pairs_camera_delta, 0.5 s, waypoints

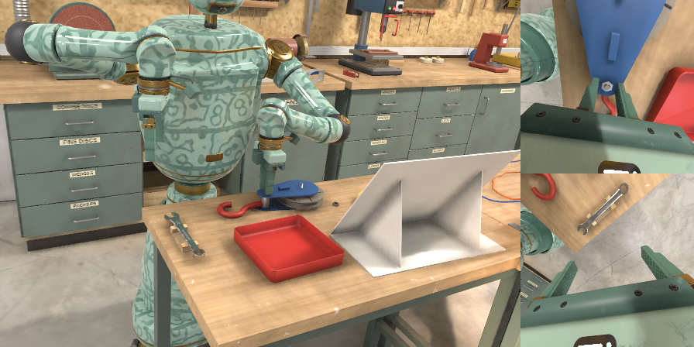R -231 -62 1047, -7 92 40, 3 40 -92, 110. L 17 38 1327, -8 92 39, 39 39 -83, 29. Base. Camera 622, 8 -91 -40

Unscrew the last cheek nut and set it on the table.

R: position x=+0 y=+0 z=+0 | L: position x=+0 y=+1 z=+0 rotation rx=+0.1 ry=-0.5 rz=-0.2 grip=-29 | base forward=+0 left=+0 turn_left=+0.0
